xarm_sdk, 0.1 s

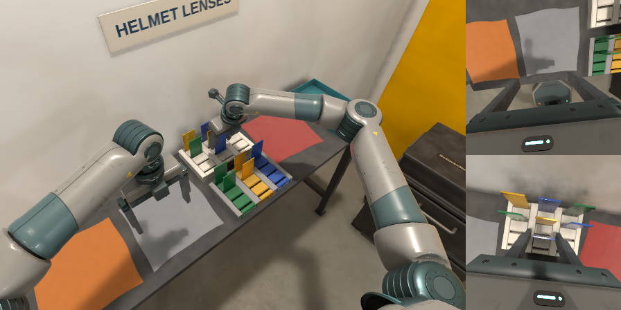R 761 -282 86, 35 1 -94, 1 -100 0, 64. L 577 41 188, 0 0 -100, 0 -100 0, 128. Base. Camera 195 137 829, 50 -42 -76, -64 -77 1
right.set_servo_cartesian([761.1, -282.2, 85.6, -179.7, -20.3, 0.2])
right.set_gripper_position(428)
left.set_servo_cartesian([577.3, 41.3, 188.1, -179.9, 0.1, 0.0])
left.set_gripper_position(850)
base.move(0.0, 0.0, 0.0)

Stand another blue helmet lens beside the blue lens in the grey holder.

right.set_servo_cartesian([761.7, -282.1, 85.2, -180.1, -20.4, 0.4])
right.set_gripper_position(402)
left.set_servo_cartesian([577.3, 41.1, 188.0, -179.9, 0.1, 0.0])
base.move(-0.1, 0.0, 0.0)
